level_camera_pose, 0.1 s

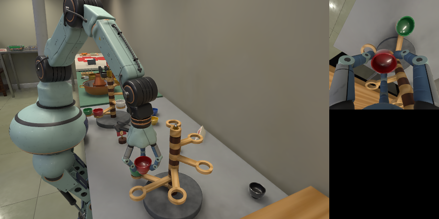R -62 421 512, 1 100 1, 80 -2 59, 49, tips 0 -33 146, 29 17 146, -28 15 146. Base. Camera 595, 1 40 92, 100 -2 0
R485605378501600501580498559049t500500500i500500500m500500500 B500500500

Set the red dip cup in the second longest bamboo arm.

R487606371501600501578499563035t500510497i488491495m510494496
